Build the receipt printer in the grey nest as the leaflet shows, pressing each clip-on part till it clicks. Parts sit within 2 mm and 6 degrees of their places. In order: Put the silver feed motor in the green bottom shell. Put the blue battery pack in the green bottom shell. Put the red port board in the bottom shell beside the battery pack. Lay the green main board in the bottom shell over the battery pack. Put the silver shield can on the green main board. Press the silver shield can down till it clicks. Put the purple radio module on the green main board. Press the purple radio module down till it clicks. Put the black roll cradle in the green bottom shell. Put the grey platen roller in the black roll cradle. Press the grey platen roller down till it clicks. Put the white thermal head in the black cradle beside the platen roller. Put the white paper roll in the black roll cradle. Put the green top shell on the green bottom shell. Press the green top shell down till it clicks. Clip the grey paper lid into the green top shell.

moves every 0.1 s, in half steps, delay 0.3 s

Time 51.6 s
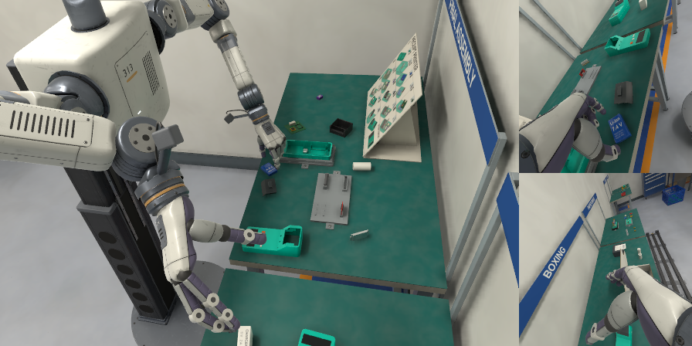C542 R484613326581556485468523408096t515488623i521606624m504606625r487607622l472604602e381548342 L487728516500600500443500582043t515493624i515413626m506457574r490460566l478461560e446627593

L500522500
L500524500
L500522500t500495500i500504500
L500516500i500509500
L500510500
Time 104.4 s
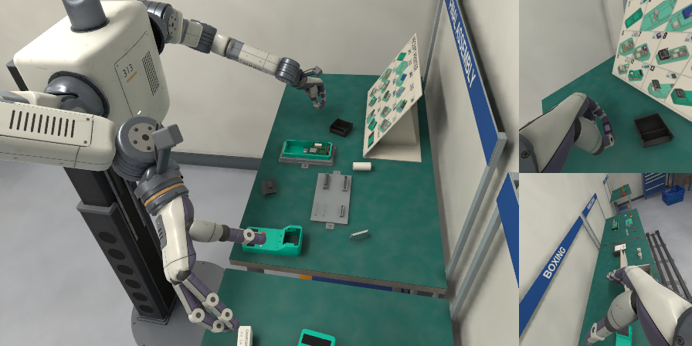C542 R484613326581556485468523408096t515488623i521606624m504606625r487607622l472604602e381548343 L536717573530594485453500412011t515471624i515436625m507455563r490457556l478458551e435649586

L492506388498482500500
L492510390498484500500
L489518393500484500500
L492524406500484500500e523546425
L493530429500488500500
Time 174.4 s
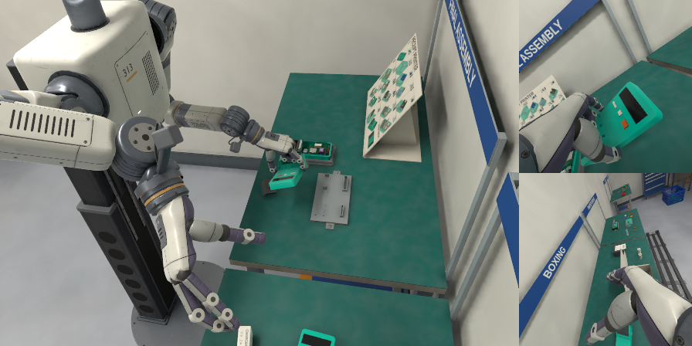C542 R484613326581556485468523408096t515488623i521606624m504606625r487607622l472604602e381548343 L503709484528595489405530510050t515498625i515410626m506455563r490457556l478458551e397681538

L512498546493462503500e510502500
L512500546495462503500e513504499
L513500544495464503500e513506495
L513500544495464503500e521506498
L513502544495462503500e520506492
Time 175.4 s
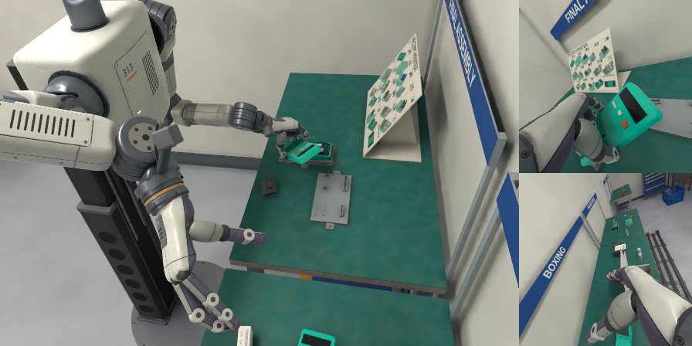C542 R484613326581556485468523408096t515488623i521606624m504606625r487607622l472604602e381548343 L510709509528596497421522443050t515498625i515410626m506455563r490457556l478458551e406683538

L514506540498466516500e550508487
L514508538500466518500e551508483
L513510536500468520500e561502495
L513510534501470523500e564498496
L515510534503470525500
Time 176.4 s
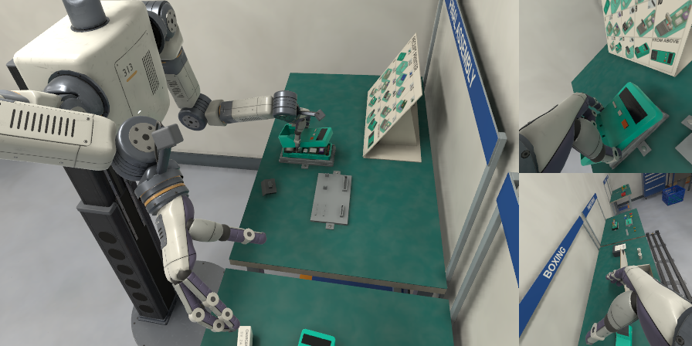C542 R484613326581556485468523408096t515488623i521606624m504606625r487607622l472604602e381548343 L516714529493600505464503407050t515498625i515410626m506455563r490457556l478458551e435684530

L503520505503492513500
L502514502501496504500
L500506502
L500502500500500500500
hold
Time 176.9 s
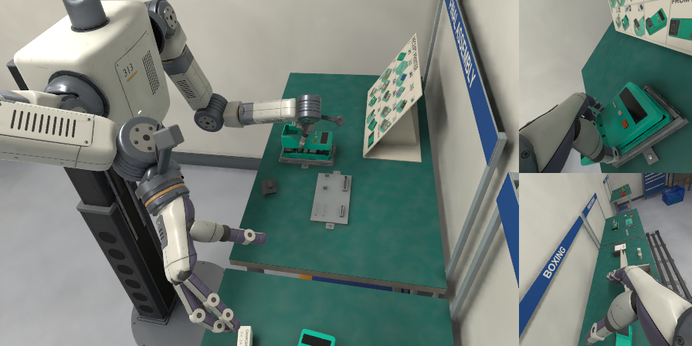C542 R484613326581556485468523408096t515488623i521606624m504606625r487607622l472604602e381548343 L517719532473596507477501403050t515498625i515410626m506455563r490457556l478458551e444683526

hold
hold
hold
hold
L500500500502500500500
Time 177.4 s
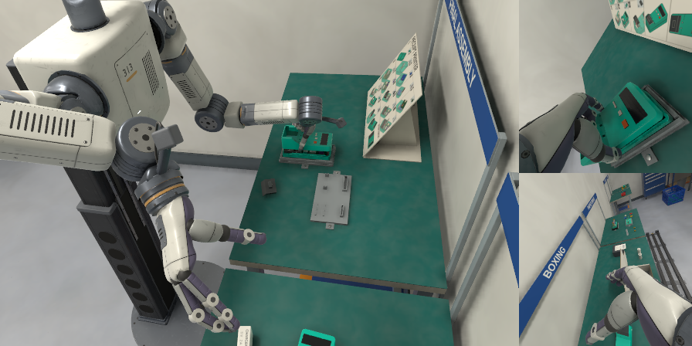C542 R484613326581556485468523408096t515488623i521606624m504606625r487607622l472604602e381548343 L517720532473596507478501402050t515498625i515410626m506455563r490457556l478458551e444683526

L502502500504500501500
L502506500
L500508500
L500510500
L500510500
L500510500
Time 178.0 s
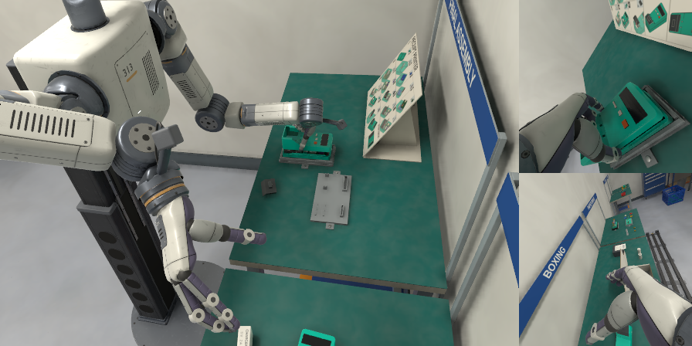C542 R484613326581556485468523408096t515488623i521606624m504606625r487607622l472604602e381548343 L517721532472596508478502402050t515498625i515410626m506455563r490457556l478458551e445683526

L498510500
L500510500
L500510500
L500508500
L500508500
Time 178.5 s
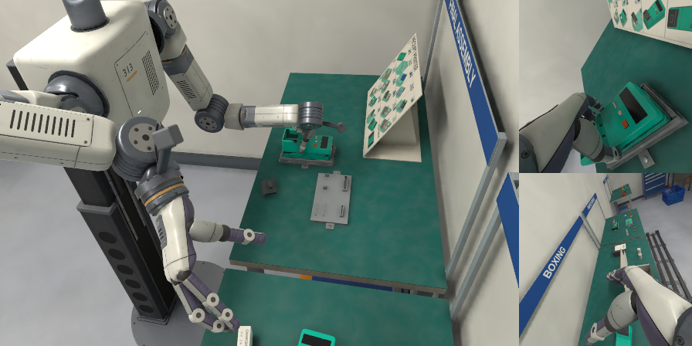C542 R484613326581556485468523408096t515488623i521606624m504606625r487607622l472604602e381548343 L517724532472596508478502402050t515498625i515410626m506455563r490457556l478458551e444683525

L500506500
Lt502485500
L500500500
hold
hold
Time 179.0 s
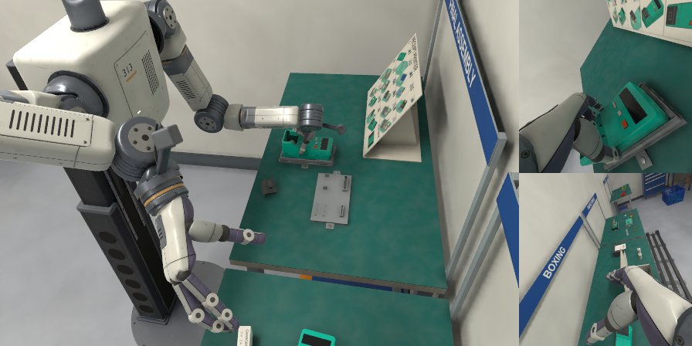C542 R484613326581556485468523408096t515488623i521606624m504606625r487607622l472604602e381548343 L517725532473596508478502402050t515498625i515410626m506455563r490457556l478458551e444683525

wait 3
Lt501491501i500508501
Lt500499500i500501500
Lt500502500i500498500
Lt500504500i500496500
Lt500504500i500496500
Lm500500501r500500501
Lm500501505r500503503l500500503
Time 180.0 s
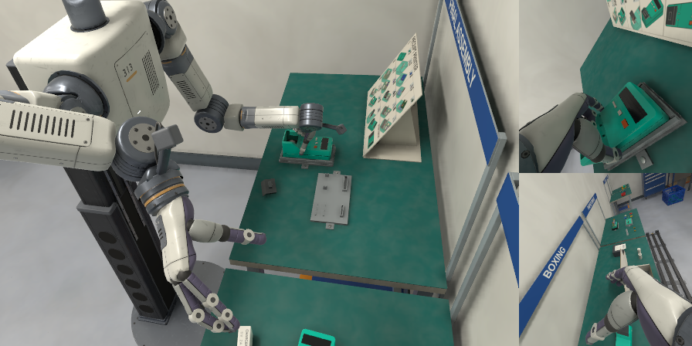C542 R484613326581556485468523408096t515488623i521606624m504606625r487607622l472604602e381548343 L517725532472596508478502402053t515499624i515408626m506455563r490457556l478458551e444683525

Li500499500m500500506r500502506l501502505
Lm500500506r500501504l501503506
Lm500500506r500500506
L500492500m500501505l500500502
L500478500r500500504l500500502
L500470500t500491500i500509500m500501502l500500502
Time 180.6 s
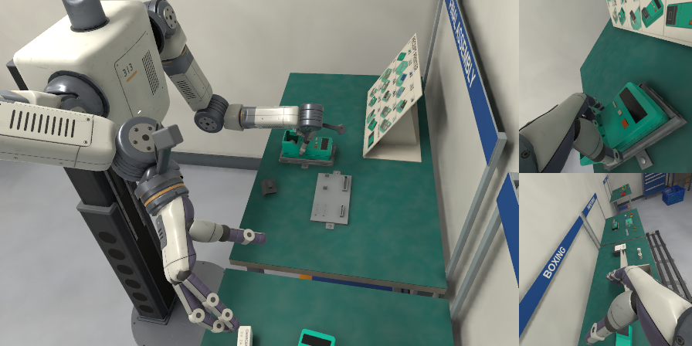C542 R484613326581556485468523408096t515488623i521606624m504606625r487607622l472604602e381548343 L517725532472596508478502402058t515503624i515403626m506455569r490460561l479460556e444683525

L500478500499500496500t500488500i500511500
L500490500498500491500t500489500i500511500
L500498502496500489500t499489500i500510500
L500498500496500489500t500498500i501502500
L502498500496500489500i500501500
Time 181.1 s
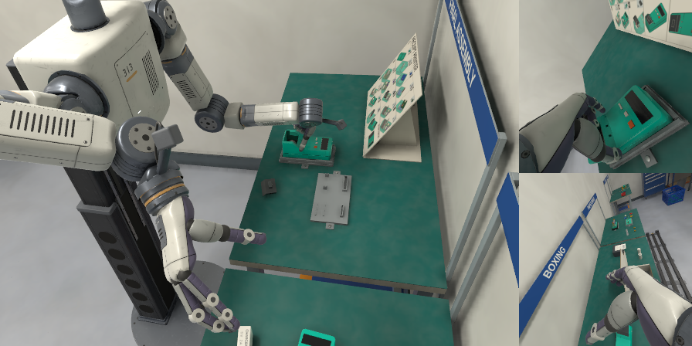C542 R484613326581556485468523408096t515488623i521606624m504606625r487607622l472604602e381548343 L517720532475596508478502402044t515494625i515413626m506457574r490460566l478461559e443683526

L502498500496500489500t500498500i500504500
L500500500498500489500i500504500
L500500500498500489500t500496500i500504500
L500500500496500489500t500499500i500503500
L500500500496500489500t500493499i500508499m500500498r500500499l501500499
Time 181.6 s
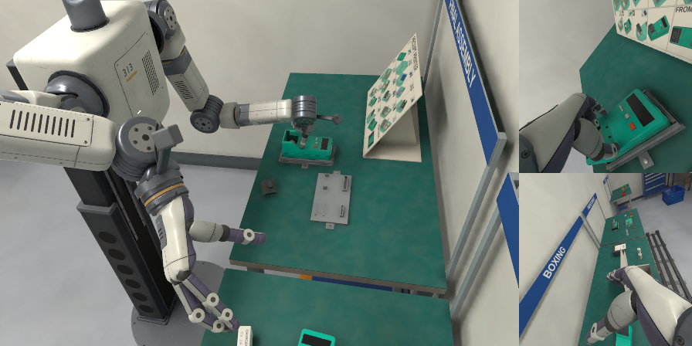C542 R484613326581556485468523408096t515488623i521606624m504606625r487607622l472604602e381548343 L517720532485599505478501402035t515488625i515420626m506457574r490460566l478461559e439684526

L502500500496500489500t500499500i500502500m500499500r501500500l501500500
L502502500496500489500t500499500i500498500m500500501
L500502500496500489500m500500501r500500501
L500504500498500491500
L500508500
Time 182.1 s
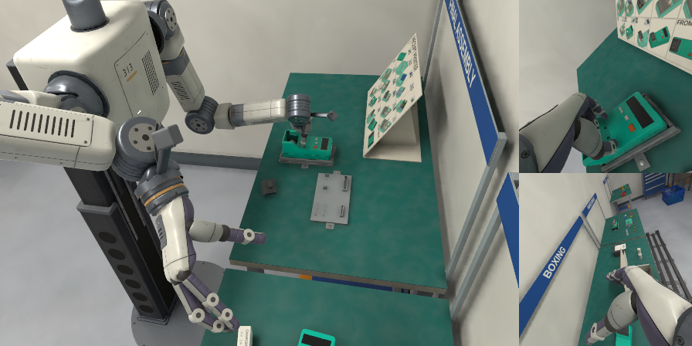C542 R484613326581556485468523408096t515488623i521606624m504606625r487607622l472604602e381548343 L518720532494600502478501402026t515483624i515427625m506457573r490460565l479461559e435685527

L500512500
L500512500
L500516500
L500522500
L500526500
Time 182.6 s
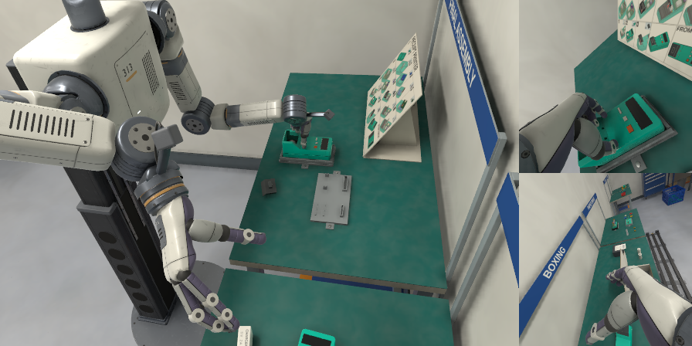C542 R484613326581556485468523408096t515488623i521606624m504606625r487607622l472604602e381548343 L518721532500600501478501402030t515484624i515423625m506457574r490460566l479461559e433685527

L500530502
L498536502t501500500
L498540500t502500500i501499500
L498542500
hold
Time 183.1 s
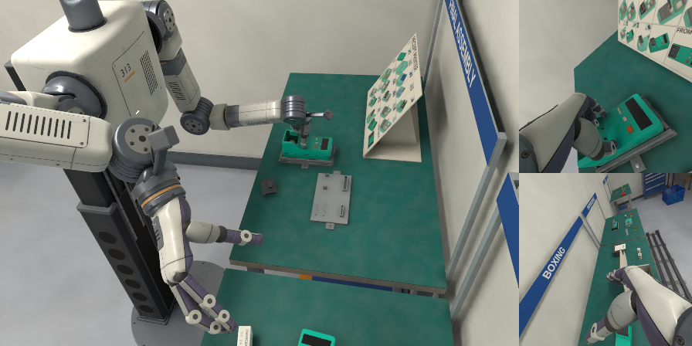C542 R483613325582556485468523408096t515488623i521606624m504606625r487607622l472604602e381548342 L519721532501600500478501402030t514484624i514423625m506457574r490460566l479461559e433685527

Lt503500501i501499501
hold
Lt503499502
L500538500t503504502i501494502
L500528500i502493501
L500518502t504506501i502492501
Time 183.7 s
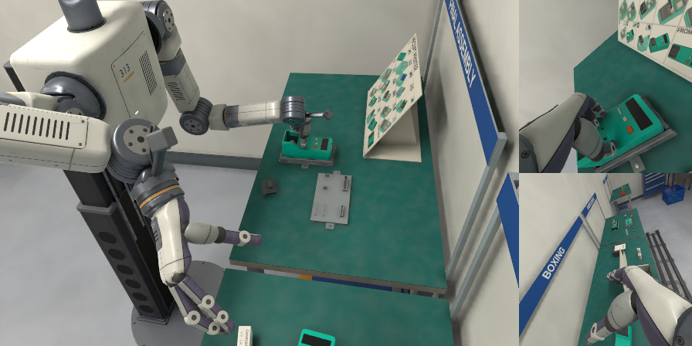C542 R483613325582556485468523408096t515488623i521606624m504606625r487607622l472604602e381548342 L518722532502600500478501402030t514485624i515423625m506457574r490460566l479461559e432685527

L500506500t503507500i501491500e501498506
L502494500t503508500i501491500
L502486500i500492500
L500476502t499501500i500499500
L498466500t498498500i499504500
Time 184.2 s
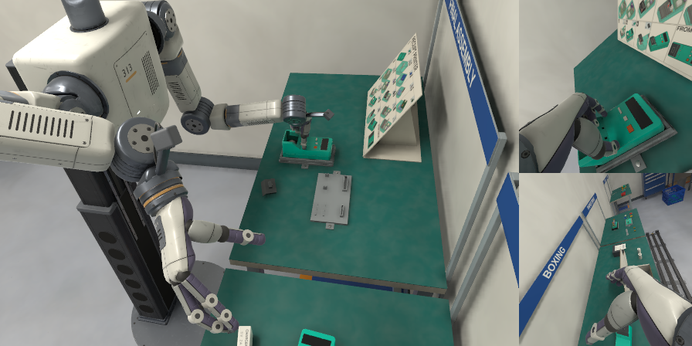C542 R484613326581556485468523408096t515488623i521606624m504606625r487607622l472604602e381548343 L518721532500600500478500402038t517489625i516416626m506457574r490460566l479461559e433685528

L498462500
L500470500t498498500
L502482500
hold
hold
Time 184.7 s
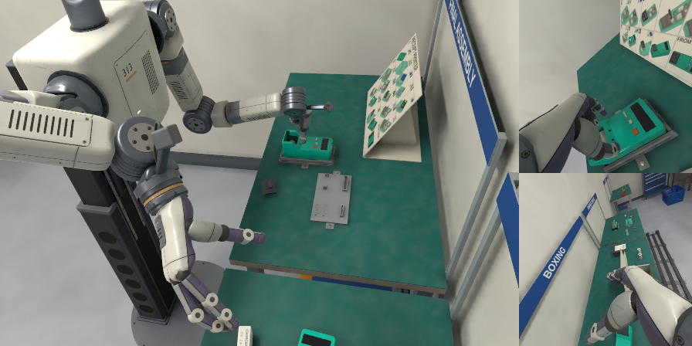C542 R484613326581556485468523408096t515488623i521606624m504606625r487607622l472604602e381547343 L518714532500600500478500402038t516489625i516417626m506457574r490460566l479461559e434685528

hold
hold
Lt500504500i499495500
Lt500512500i499487500
Lt500519499i500480499
Lt500519498i500482498
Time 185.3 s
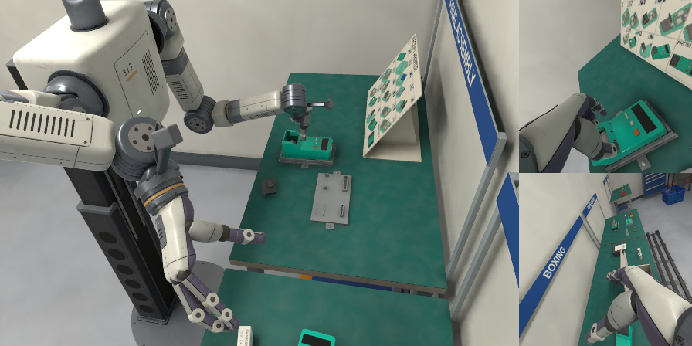C542 R484613326581556485468523408096t515488623i521606624m504606625r487607622l472604602e381547343 L518712532499600500478500402038t515489625i515417626m506457574r490460566l479461559e435685528

Li501490498
hold
hold
hold
L493500494501506494500t500486501i499509502
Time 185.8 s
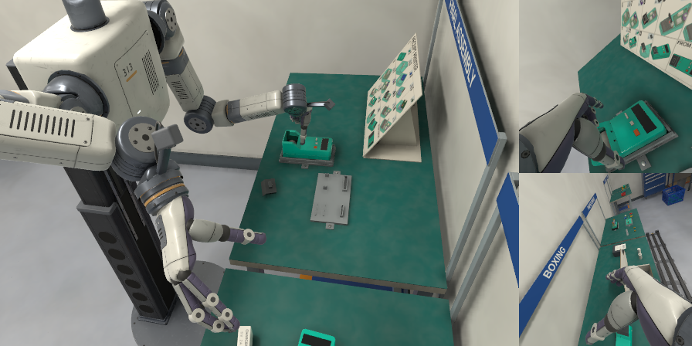C542 R484613326581556485468523408096t515488623i521606624m504606625r487607622l472604602e381547343 L518712532499600500478500402071t515511623i515394624m506457574r490460566l479461559e435685528

L488500489501514488500t500484500i499511502
L485500486502522482500t500485497i500512501
L483500484505528479500t500490491i500511494
L482500482506532481500t501488484i500510491e439496542
L482500482506534483500t501491486i501512483e444492547
L484500482505534485500t500493491i501511487e447488546
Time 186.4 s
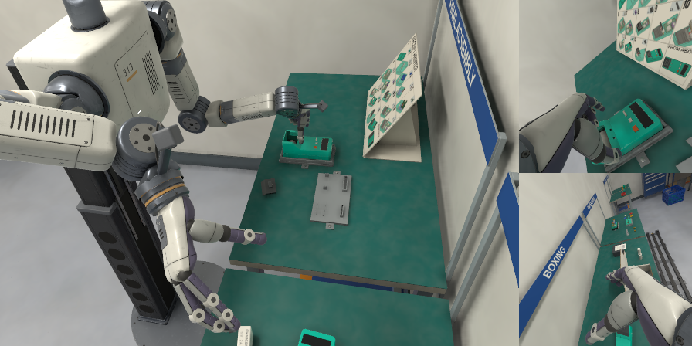C542 R484613326581556485468523408096t515488623i521606624m504606625r487607622l472604602e381547343 L516712530509600501467504406048t515495622i515407626m506457574r490460566l479461559e424685532

L482502480507534487500i501504492e453484545
L482502480508536490500t500497499i500503498
L482500480508536492500t500497499i500501499
L482500480508536493500t501494499i501504499m500500498r500500498l500500499
L484500480507536495500t500499499i500502499m500500499r500500499l500501500
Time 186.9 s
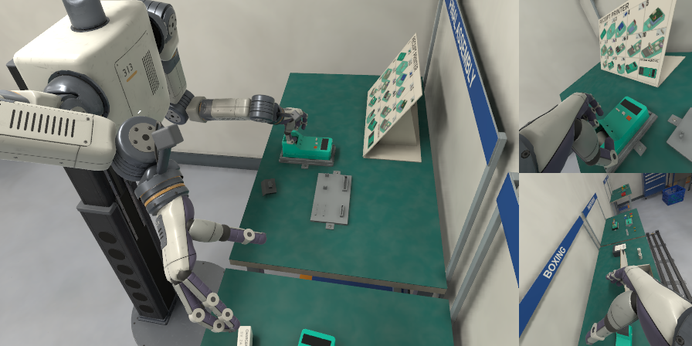C542 R484613326581556485468523408096t515488623i521606624m504606625r487607622l472604602e381547343 L513712525523597502443515419028t516483607i516424608m506457574r490460566l479461559e413683542

L484500480507536495500t501497499i501504499m500500498r500500498l500500499
L482500480509536498500t500502500i500499500m500500501r500500501l500500501
L482502480509536498500i500499501e497470552
L484500480508538500500
L484502480508538500500m500500501
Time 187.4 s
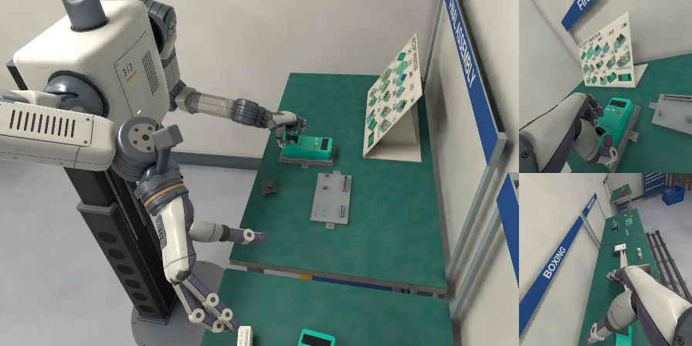C542 R484613326581556485468523408096t515488623i521606624m504606625r487607622l472604602e381548343 L508712520529596501421525444022t516479606i517427607m506457573r490460565l479461559e406677554

L484502480508536500500
L482502480508536500500
L482502480508536500500
L482502480508536500500
L484502480510538500500
